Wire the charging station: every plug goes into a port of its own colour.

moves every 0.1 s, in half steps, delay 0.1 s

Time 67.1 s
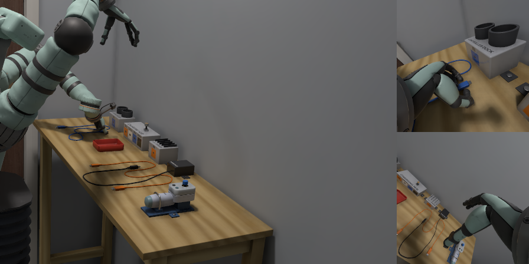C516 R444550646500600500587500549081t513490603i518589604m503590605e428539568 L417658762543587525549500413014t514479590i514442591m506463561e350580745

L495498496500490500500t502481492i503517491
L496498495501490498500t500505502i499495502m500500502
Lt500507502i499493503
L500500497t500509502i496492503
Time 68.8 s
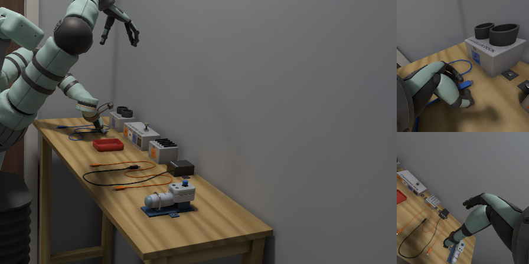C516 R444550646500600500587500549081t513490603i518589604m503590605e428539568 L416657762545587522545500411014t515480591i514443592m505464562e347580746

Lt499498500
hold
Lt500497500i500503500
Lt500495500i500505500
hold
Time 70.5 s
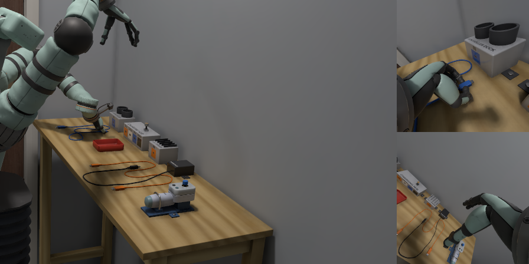C516 R444550646500600500587500549081t513490603i518589604m503590605e428539568 L416658762545586523545500411003t516473590i515452591m505463558e347580746

L498500499
L498498499m500500498
L498492499
L497480500
L494468501t500492496i501508496m500499498
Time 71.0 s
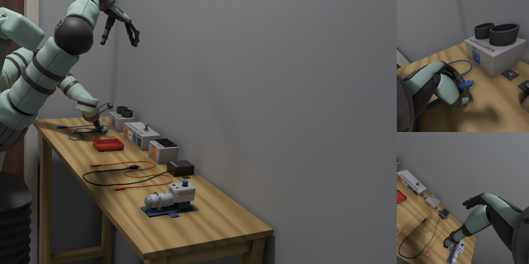C516 R444550646500600500587500549081t513490603i518589604m503590605e428539568 L416657762545587523545500411003t515473590i515452591m505463555e347580746

L484460506501496498500t500495498i501505498
L475456514502492497500
L475466521502492497500
L477480525501492498500
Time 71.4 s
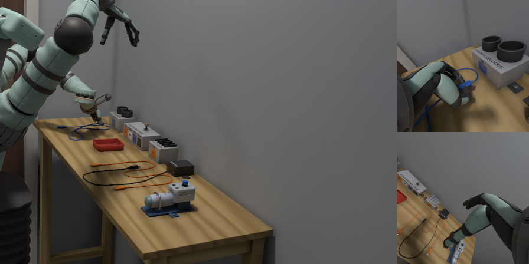C516 R444550646500600500587500549081t513490603i518589604m503590605e428539568 L412649765545586525548500412003t515473590i515452592m505462553e341577746

L482496524501492498500
L489506522502494497500
L498508513
L502504504
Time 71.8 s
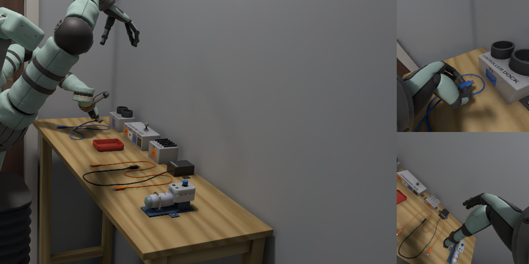C516 R444550646500600500587500549081t513490603i518589604m503590605e428539568 L410649770546585528552500415003t515473590i516452592m505462553e338577746

L501500498
L500498497
hold
L498498499
hold
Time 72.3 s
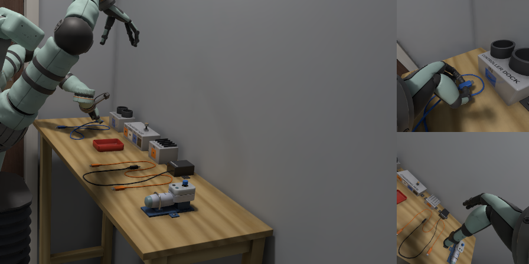C516 R444550646500600500587500549081t513490603i518589604m503590605e428539568 L410650771546584528552500415003t515473590i516452592m505462553e338578747

hold
L500496497
hold
L501496498t501494498i501506497
L508498503499500502500t501492496i502509495
L517500507t501491496
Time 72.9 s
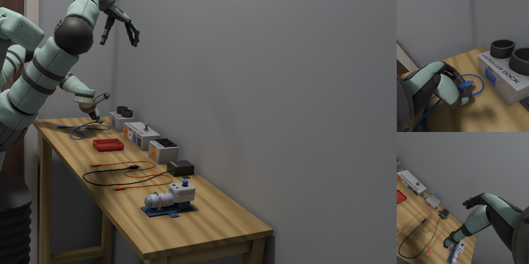C516 R444550646500600500587500549081t513490603i518589604m503590605e428539568 L410650771546584528552500415003t515473590i516452592m505462553e339578747

L527502514499500502500t501490496i501510495
L530502517500502503500e535500493
L523498512500502503500t501489495i501511494e526500494
L514494505t501490495i502510494
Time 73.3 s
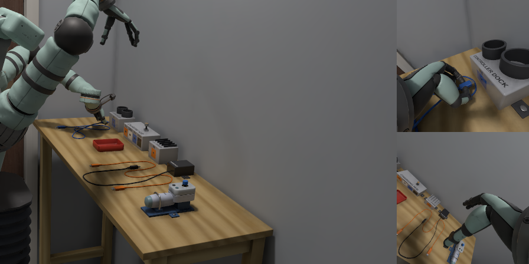C516 R444550646500600500587500549081t513490603i518589604m503590605e428539568 L416651774544586527552500415003t515473590i515452592m505462553e344578746

L504496501
L500496500
L500496500
hold
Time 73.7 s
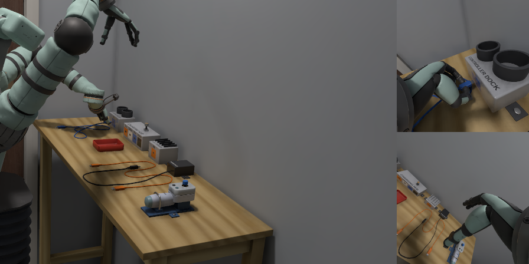C516 R444550646500600500587500549081t513490603i518589604m503590605e428539568 L418651775543586527552500414003t515473590i515452592m505462553e346579745

hold
hold
hold
L498496499499502504500
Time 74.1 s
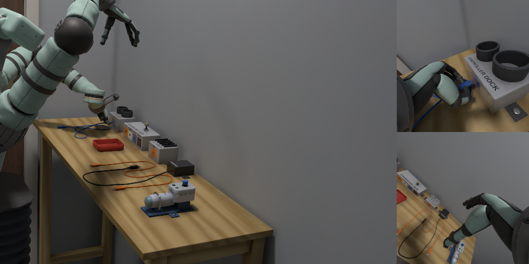C516 R444550646500600500587500549081t513490603i518589604m503590605e428539568 L418651775544586527552500414003t515473590i515452592m505462553e346579745

L500494500496502509500
L504494501
L507496500
L504496501
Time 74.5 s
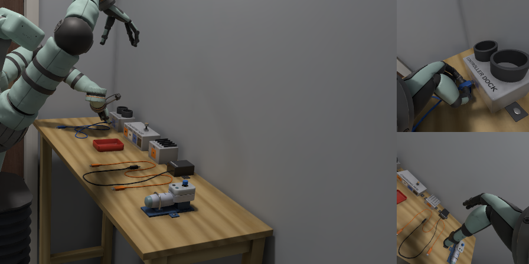C516 R444550646500600500587500549081t513490603i518589604m503590605e428539568 L418651776540588525551501414003t515473590i515452592m505462553e347579745

L503494500
L503496500t501488494i502512493
L502500501t502486493i503513492
L504500501t502484492i502515490
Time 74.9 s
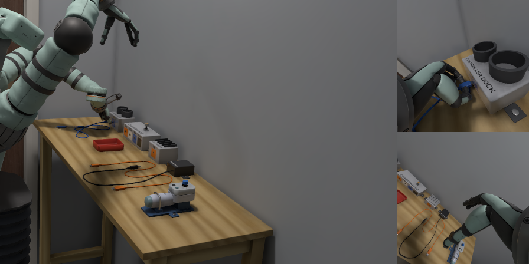C516 R444550646500600500587500549081t513490603i518589604m503590605e428539568 L419651776540588525551501414003t514473590i517452592m505462553e348579745

L507498497t503482490i502517488
L506496499t504481489i504518486
L504494501t504480488i504519485
L506496502
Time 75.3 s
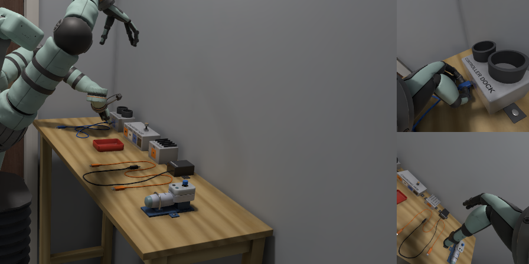C516 R444550646500600500587500549081t513490603i518589604m503590605e428540568 L419651776540588525551501414003t514473590i516452592m505462553e348579745

L507496500
hold
hold
L506498502505500504500t505477486i505521483
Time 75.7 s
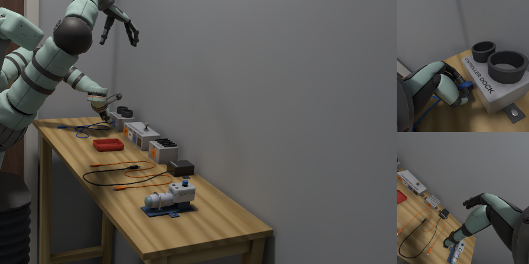C516 R444550646500600500587500549081t513490603i518589604m503590605e428540568 L419651776540588525551501414003t513473590i515452592m505462553e348579745

L506496502508500506500t506476484i506523481
Lt506475483
L508496499i506523480
L510496500494502495500
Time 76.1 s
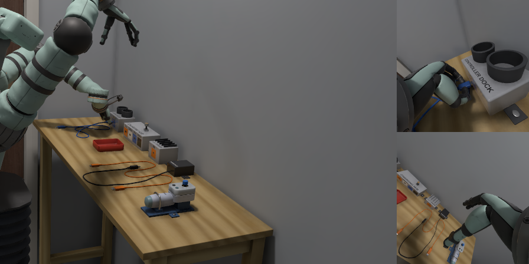C516 R444550646500600500587500549081t513490603i518589604m503590605e428540568 L419651777538588528551505414003t513472590i515452592m505462553e350579744

L510498500487502491500
L507498500490500493500
L509498501
L509498501503500502500
